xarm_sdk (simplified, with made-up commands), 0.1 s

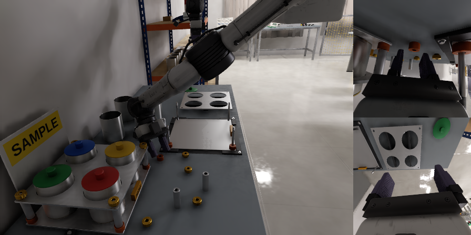R 331 -338 325, 0 0 -100, 0 -100 0, 94. L 505 248 38, -36 50 -79, -80 -59 0, 39. Base. Camera 421 908 471, 3 -91 -42, -100 0 -5
right.set_servo_cartesian([331.1, -337.7, 325.2, 180.0, 0.0, -0.1])
right.set_gripper_position(850)
left.set_servo_cartesian([504.7, 247.6, 38.2, -179.7, 38.1, -53.3])
left.set_gripper_position(354)
base.move(0.0, 0.0, 0.0)

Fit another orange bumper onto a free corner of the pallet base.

right.set_servo_cartesian([330.9, -337.8, 325.1, 180.0, 0.0, 0.0])
left.set_servo_cartesian([504.6, 246.6, 24.2, -179.6, 38.0, -53.4])
